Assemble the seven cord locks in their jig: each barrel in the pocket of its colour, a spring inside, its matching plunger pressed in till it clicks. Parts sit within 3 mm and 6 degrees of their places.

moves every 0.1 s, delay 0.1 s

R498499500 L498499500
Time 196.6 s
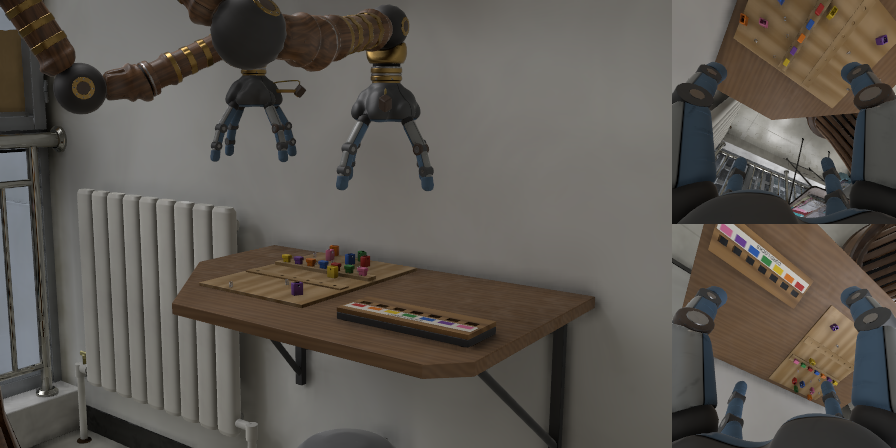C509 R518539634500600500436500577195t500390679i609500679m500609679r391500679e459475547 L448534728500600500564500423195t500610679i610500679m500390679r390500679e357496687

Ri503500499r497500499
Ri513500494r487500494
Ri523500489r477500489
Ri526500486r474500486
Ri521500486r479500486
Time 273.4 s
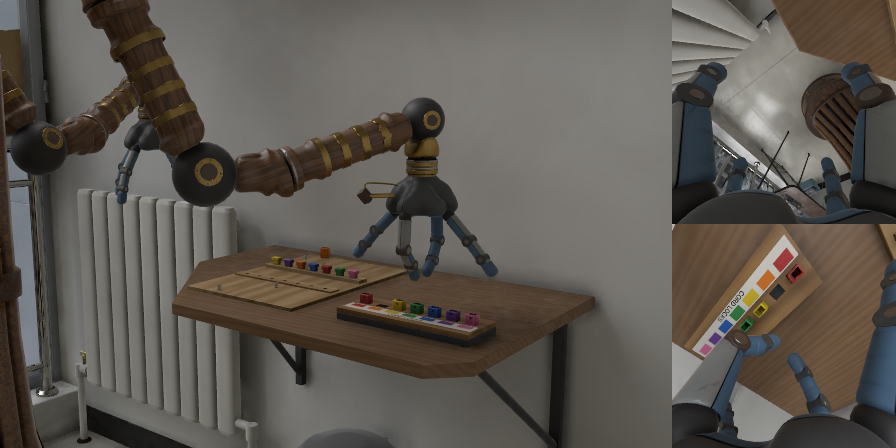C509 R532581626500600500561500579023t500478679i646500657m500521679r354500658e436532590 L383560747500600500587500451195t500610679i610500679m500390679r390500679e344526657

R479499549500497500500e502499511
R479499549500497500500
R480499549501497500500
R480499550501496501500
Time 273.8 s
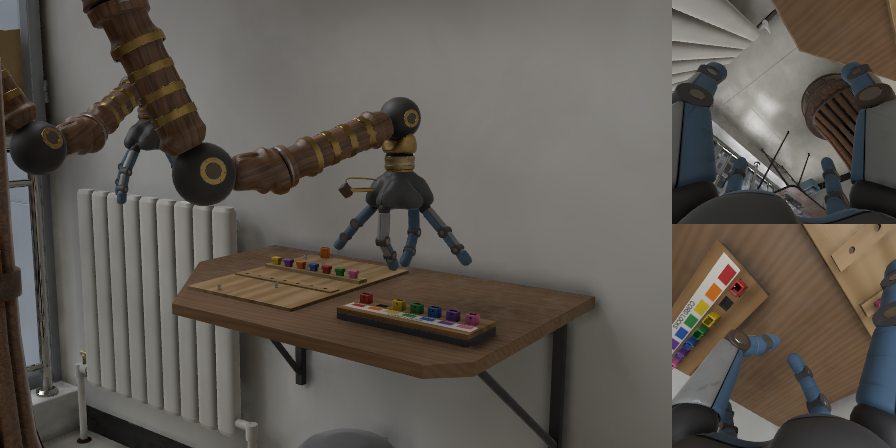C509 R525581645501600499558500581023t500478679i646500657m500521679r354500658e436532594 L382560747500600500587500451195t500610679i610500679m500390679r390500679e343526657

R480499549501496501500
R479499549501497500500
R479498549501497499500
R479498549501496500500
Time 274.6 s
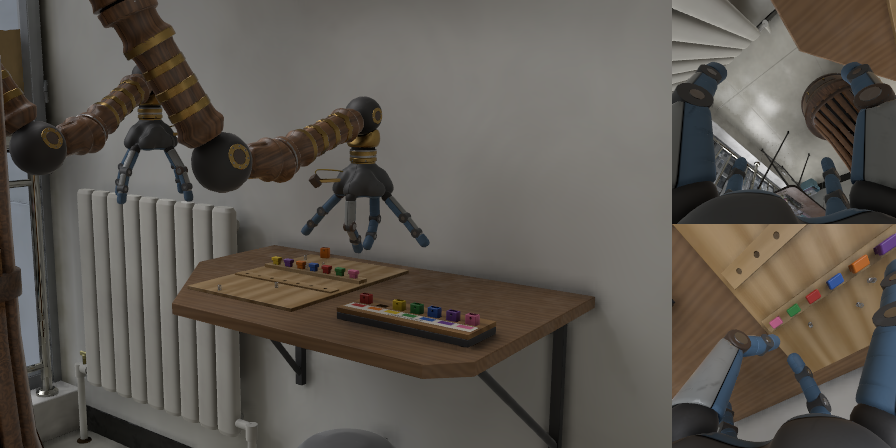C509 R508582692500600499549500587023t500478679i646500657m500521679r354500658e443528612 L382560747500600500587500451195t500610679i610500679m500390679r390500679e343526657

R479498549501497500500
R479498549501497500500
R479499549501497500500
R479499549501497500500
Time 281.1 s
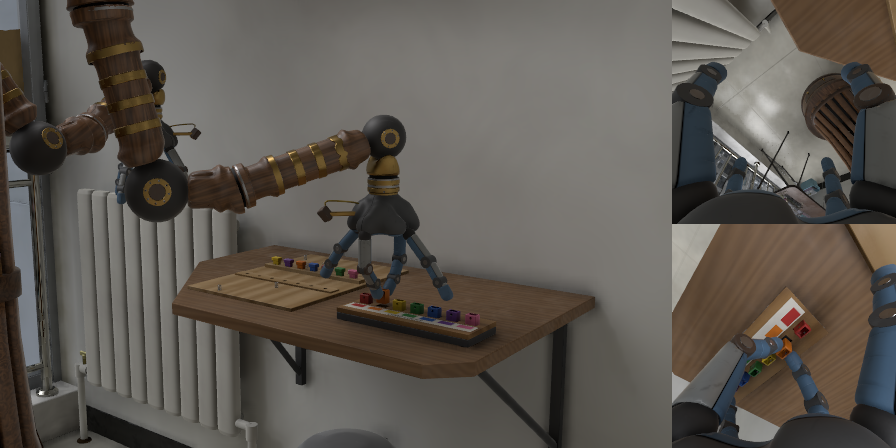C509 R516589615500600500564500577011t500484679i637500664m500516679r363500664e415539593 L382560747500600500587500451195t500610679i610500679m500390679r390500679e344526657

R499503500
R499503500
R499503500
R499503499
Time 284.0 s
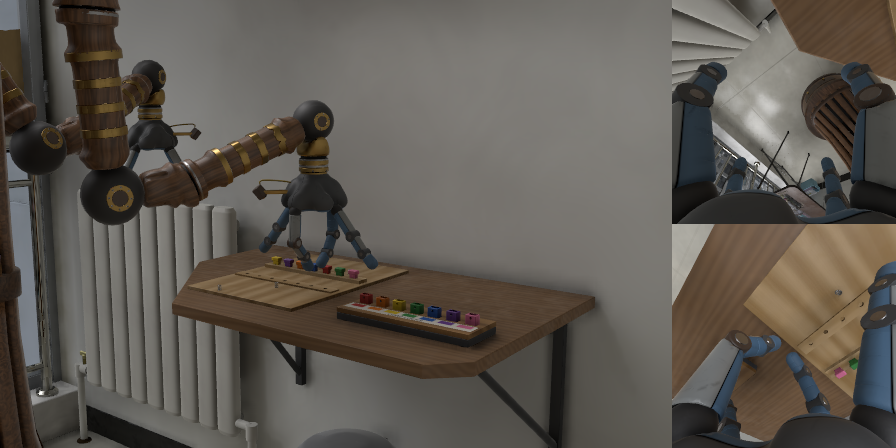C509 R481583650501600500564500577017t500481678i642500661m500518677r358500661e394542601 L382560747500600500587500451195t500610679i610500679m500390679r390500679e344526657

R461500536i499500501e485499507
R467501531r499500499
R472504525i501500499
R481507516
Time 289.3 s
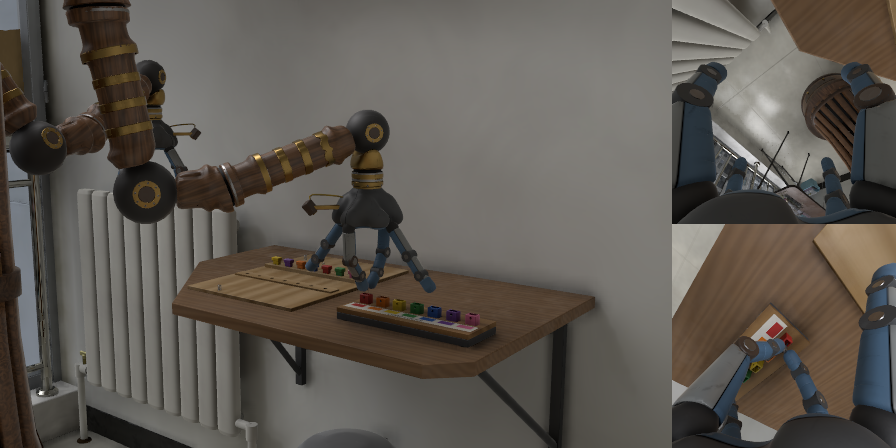C509 R508587621500600500564500577005t500488679i639500664m500513678r361500664e410540595 L382560747500600500587500451195t500610679i610500679m500390679r390500679e344526657

R498504500
R499504500
R499503500
R499501499m500499499
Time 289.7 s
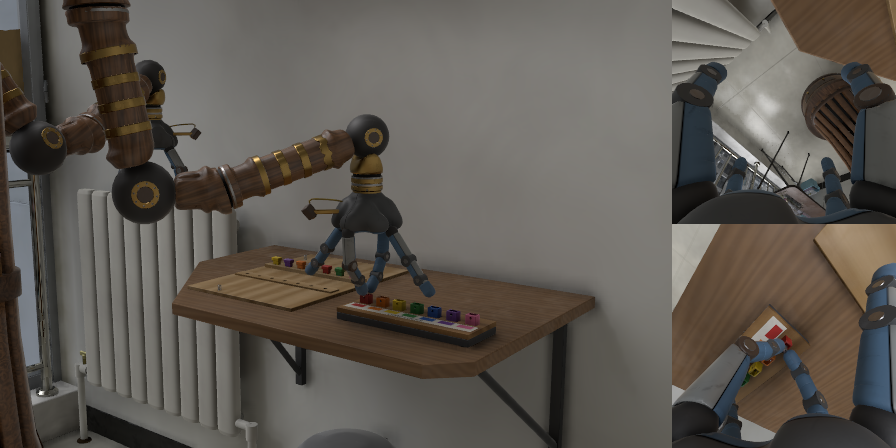C509 R508589621500600500564500577005t500488679i639500664m500513678r361500664e409540595 L382560747500600500587500451195t500610679i610500679m500390679r390500679e344526657

Rt500501500i501500500m500499500r499500500
Rt500499500m500501500
Rt500498500m500501500
Rt500498500i500500501m500502500
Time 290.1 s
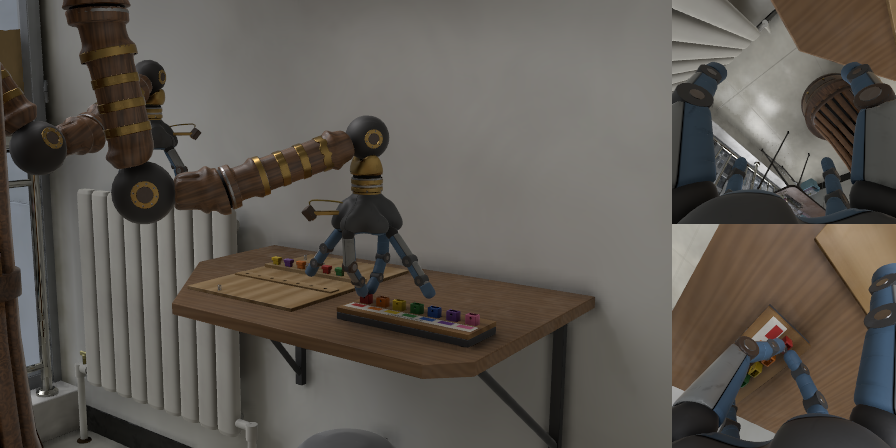C509 R508589621500600500564500577007t500487679i639500664m500514679r361500664e409540595 L382560747500600500587500451195t500610679i610500679m500390679r390500679e344526657

Rt500498500i500500501r501500501
Ri502500498m500501500r497500498
Rt500499500i505500496r495500496
Ri507500494r495500495
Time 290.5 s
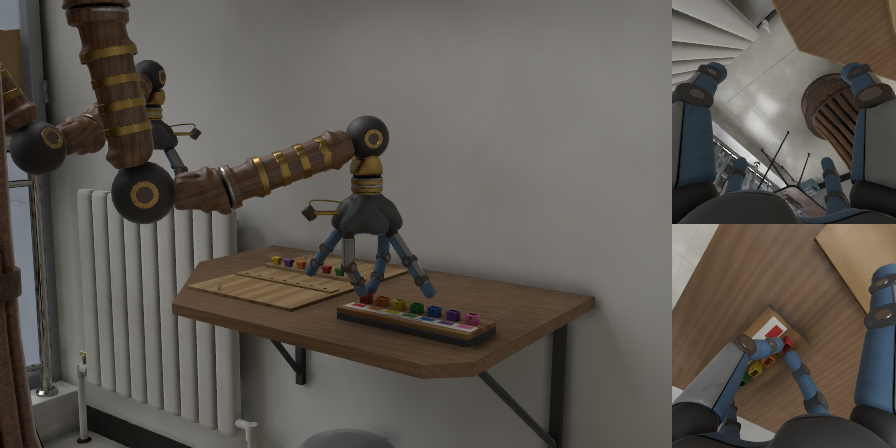C509 R508589621500600500564500577010t500485679i641500662m500515679r359500662e409540595 L382560747500600500587500451195t500610679i610500679m500390679r390500679e344526657

Rr496500496
Rr496500497
R499498500t500497500m500503500r497500497
R498493501i501500499r496500496
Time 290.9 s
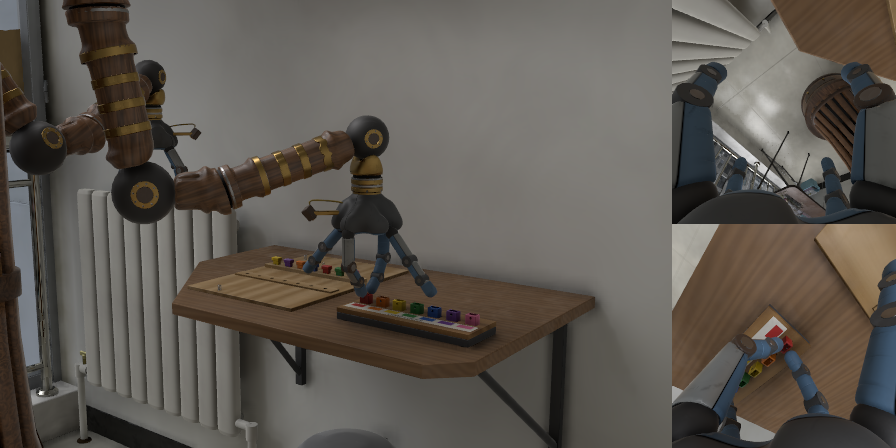C509 R508589621500600500564500577010t500485679i645500658m500515679r357500660e409540595 L382560747500600500587500451195t500610679i610500679m500390679r390500679e344526657

R498487505
R497483519500497500500
R496484535500494500500
R494490547500491500500
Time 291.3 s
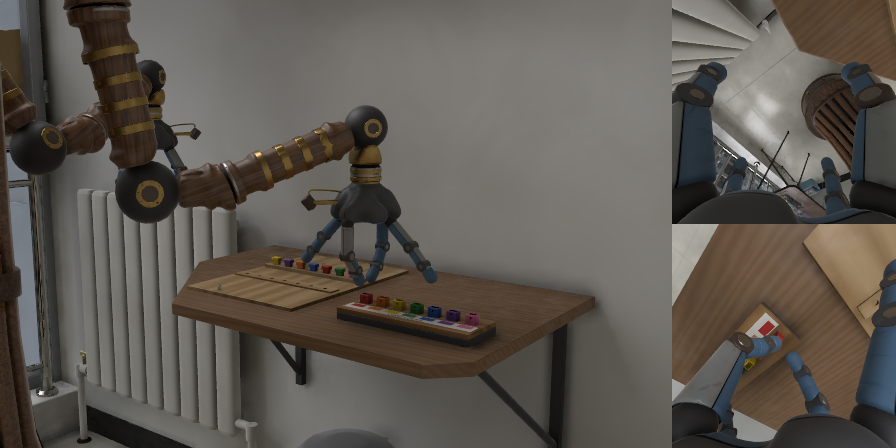C509 R508583629500600500560500580016t500482679i646500658m500518679r354500658e412540595 L382560747500600500587500451195t500610679i610500679m500390679r390500679e344526657

R494495554500488500500
R493498555500486500500
R494499555501484500500
R494499555501483500500
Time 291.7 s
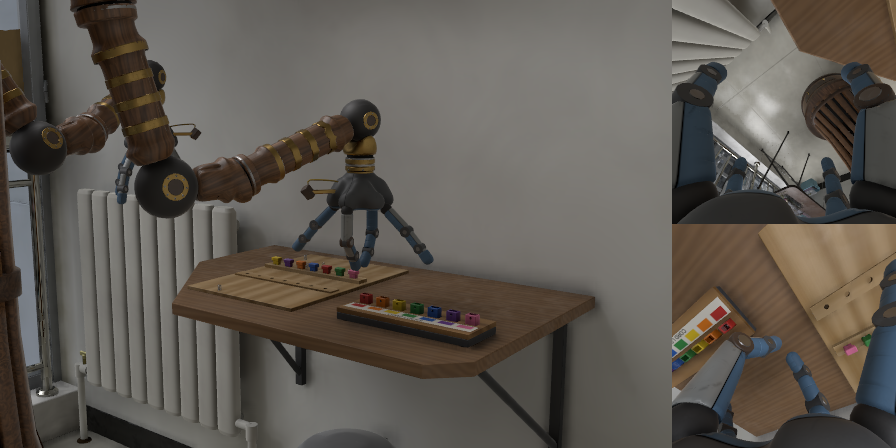C509 R506583653500600499543501590016t500482679i646500658m500518679r354500657e421538598 L383560747500600500587500451195t500610679i610500679m500390679r390500679e344526657

R493499555501483500500e530490509
R493499555501483500500
R494499554501483500500
R494499554502483500500
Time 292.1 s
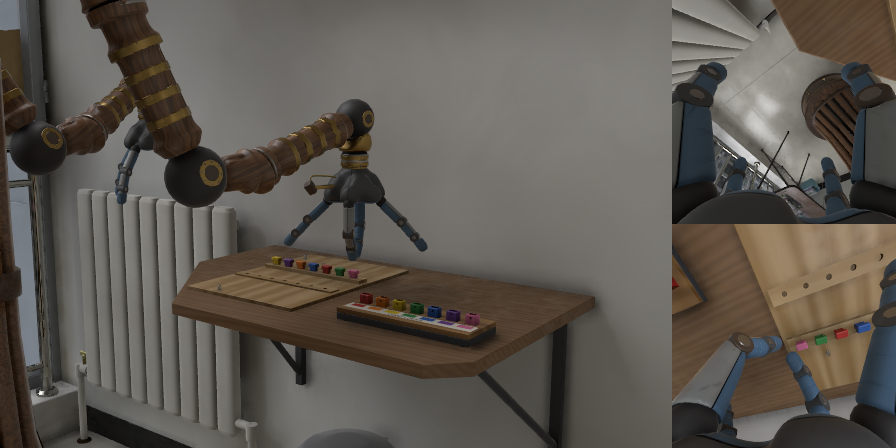C509 R504583675500600499521501598016t500482679i646500658m500518679r354500657e431534602 L382560747500600500587500451195t500610679i610500679m500390679r390500679e343526657

R495500550502485500500
R495503541501487500500
R496506531501489500500
R497507517502493499500
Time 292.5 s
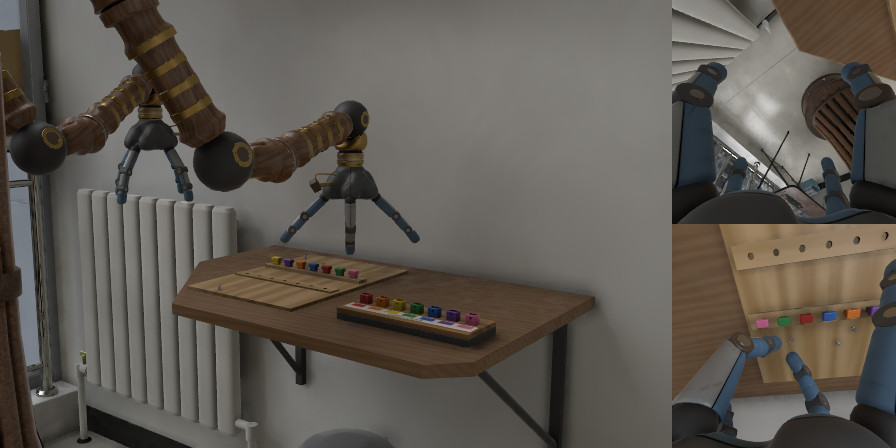C509 R503584695500600498500502600016t500482679i646500658m500518679r354500657e442528610 L382560747500600500587500451195t500610679i610500679m500390679r390500679e343526657

R498507506
hold
R499501499
hold
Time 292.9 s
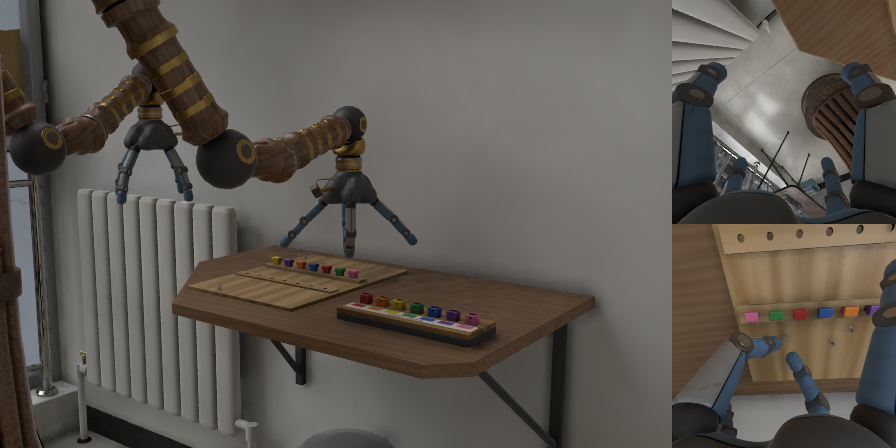C509 R503587698500600500496500600016t500482679i646500658m500518679r354500657e443528612 L382560747500600500587500451195t500610679i610500679m500390679r390500679e343526657

R499499500
hold
hold
R499504499
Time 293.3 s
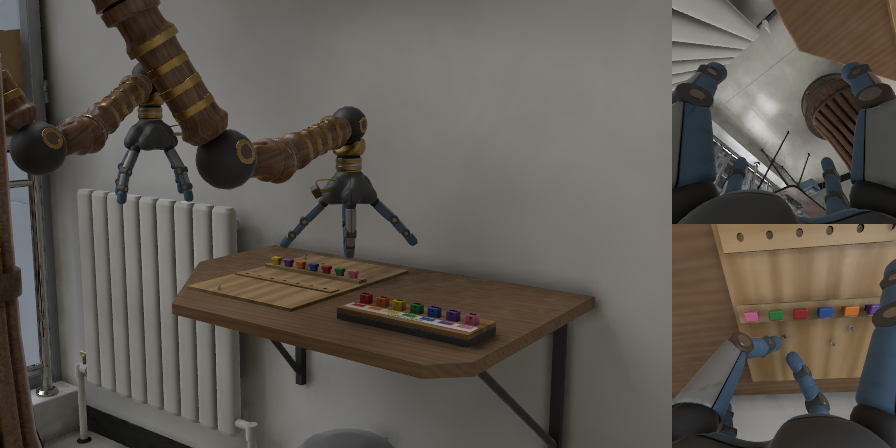C509 R503587698500600500496500600016t500482679i646500658m500518679r354500657e443528612 L382560747500600500587500451195t500610679i610500679m500390679r390500679e343526657

R499510499
R499515500
R499516500
R499514500500500500500
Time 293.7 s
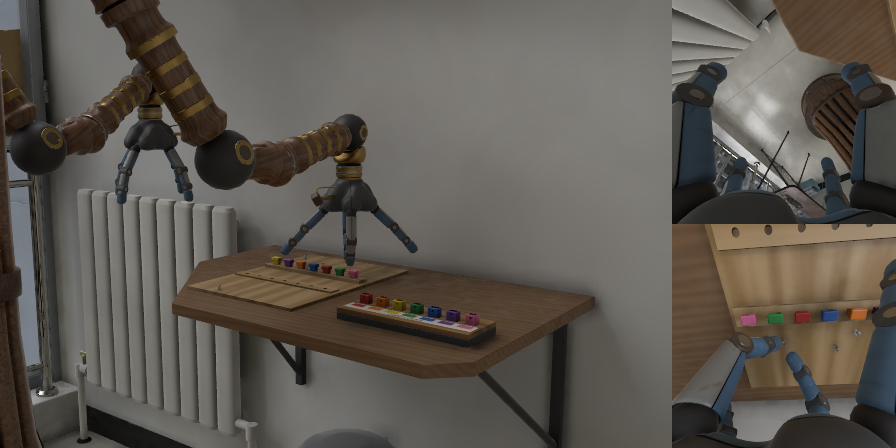C509 R503593698500600500496500600016t500482679i646500658m500518679r354500657e442528613 L382560747500600500587500451195t500610679i610500679m500390679r390500679e343526657

R498511500
R498507499
R499503499t500503500m500498500
R499501499t500505500m500495500
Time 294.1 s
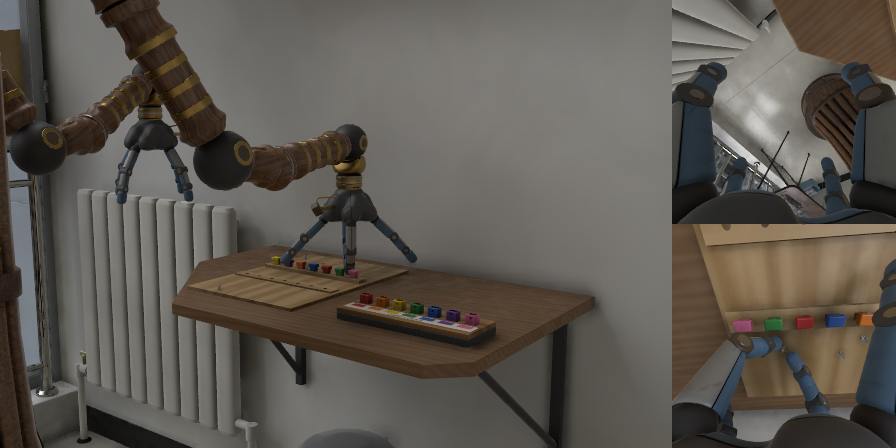C509 R503597698500600500496500600016t500482679i646500658m500518679r354500657e442528613 L382560747500600500587500451195t500610679i610500679m500390679r390500679e343526657

Rt500505500
Rt500505500m500495500
Rt500505500m500495500
Rt500501500m500497500
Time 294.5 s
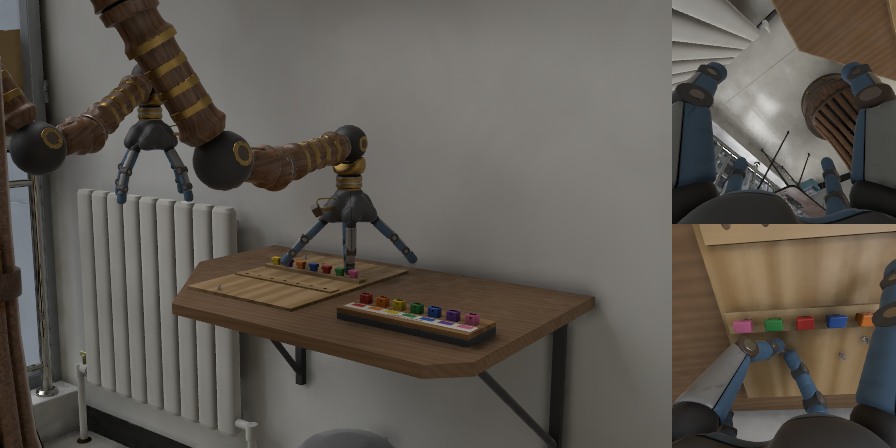C509 R503597698500600500496500600005t500488680i646500658m500513680r354500657e442528613 L382560747500600500587500451195t500610679i610500679m500390679r390500679e343526657

Rt500502498i498500502m500497497r502500502
Ri495500504m500497497r505500504
Ri494500505r506500505
R499498500i495500504r506500505
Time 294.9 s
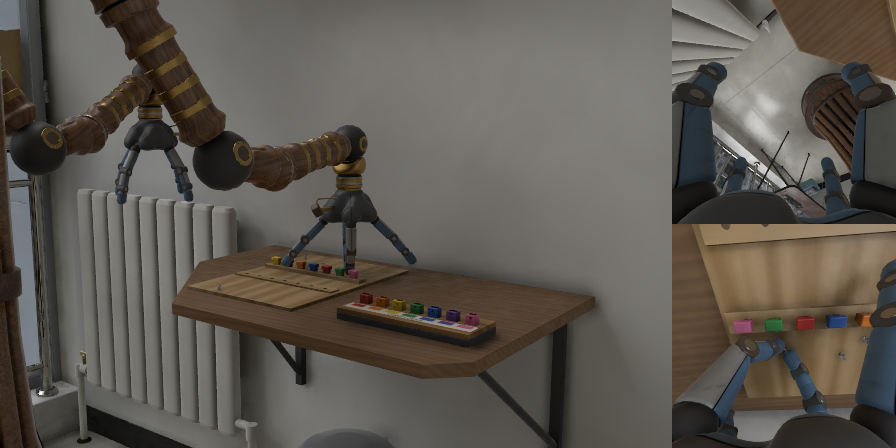C509 R503597698500600500496500600004t500488679i642500661m500513679r357500660e442528613 L382560747500600500587500451195t500610679i610500679m500390679r390500679e343526657

R499493500i496500503
R499485498
R501473489500501500500
R503466478500504500500i499500501r502500501e502501488
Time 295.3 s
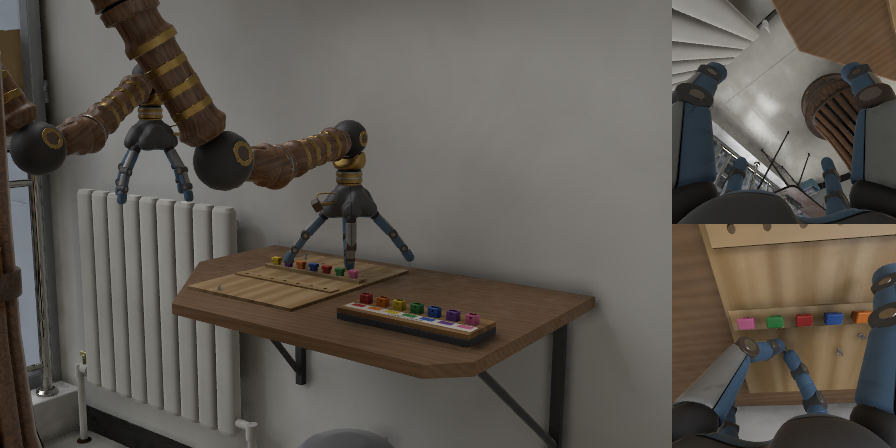C509 R503593697500600500496500600004t500488679i638500664m500513679r362500664e442528613 L382560747500600500587500451195t500610679i610500679m500390679r390500679e343526657

R505471464500507500500
R507482452500509500500
R508492446499512501500
R509497444499514501500
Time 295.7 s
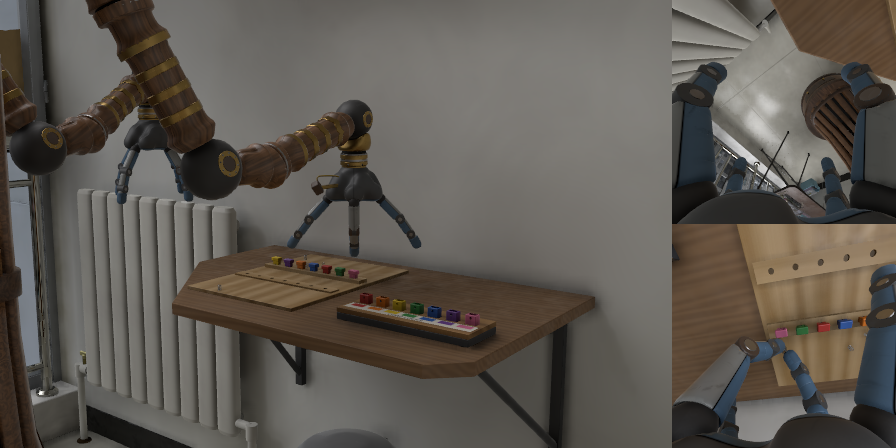C509 R505583681501600501507499600004t500488679i637500665m500513679r364500665e437531605 L382560747500600500587500451195t500610679i610500679m500390679r390500679e343526657

R509500444499515500500
R508500444499516500500
R508500444499516500500
R509499444499516500500
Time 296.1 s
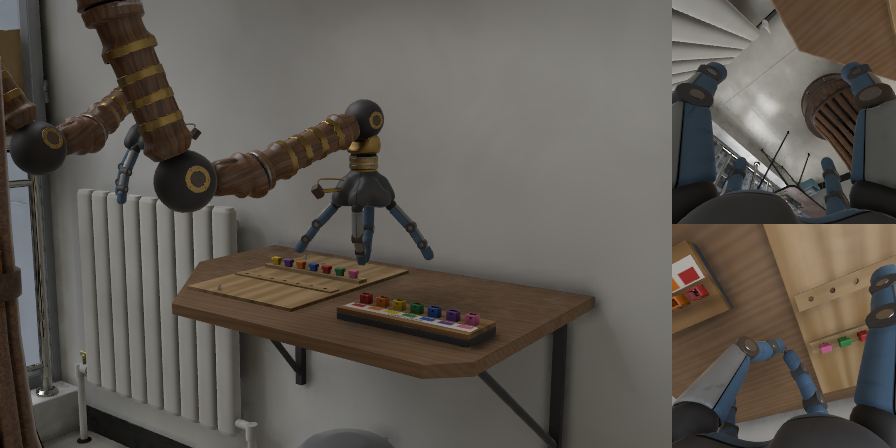C509 R509583657500600501530499596004t500488679i637500665m500513679r364500665e427536598 L382560747500600500587500451195t500610679i610500679m500390679r390500679e344526657

R509499444499516500500
R508500444499515500500
R509500446499514500500
R508501450499513500500
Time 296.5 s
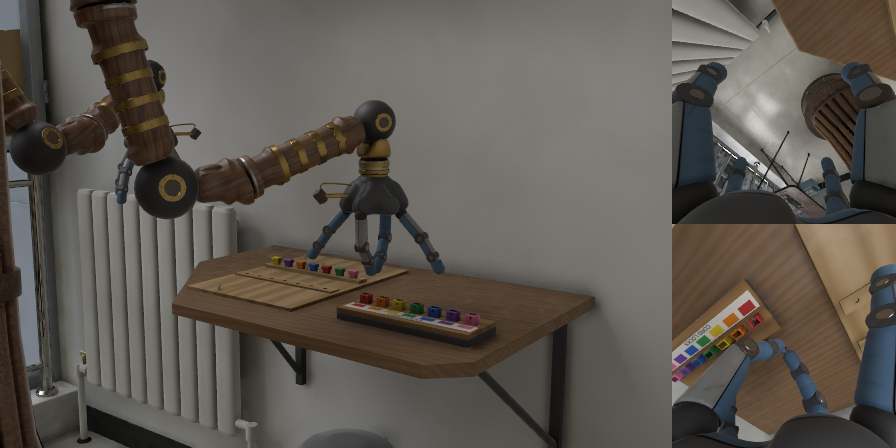C509 R513583632500600501551499586004t500488679i637500665m500513679r364500665e419538595 L382560747500600500587500451195t500610679i610500679m500390679r390500679e344526657

R506503459499511500500
R504506468499509500500
R502507482
R500507493
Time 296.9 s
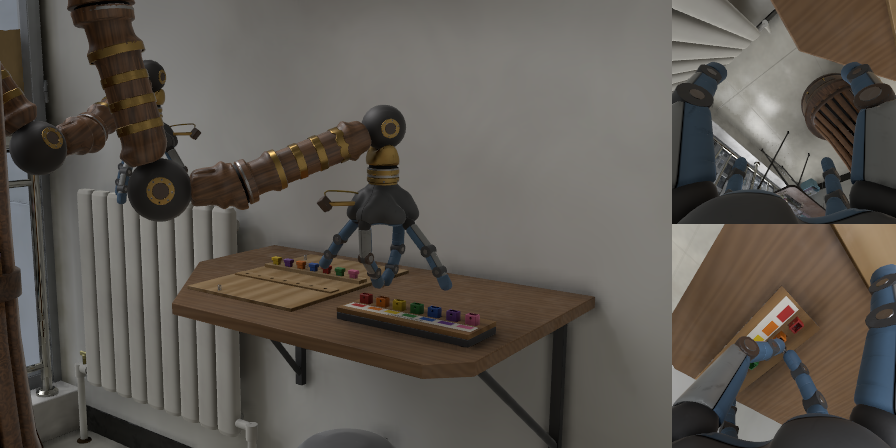C509 R516585616500600501563499577004t500488679i637500665m500513679r364500665e417539592 L382560747500600500587500451195t500610679i610500679m500390679r390500679e344526657

R499504499499500500500
R499501500
hold
hold
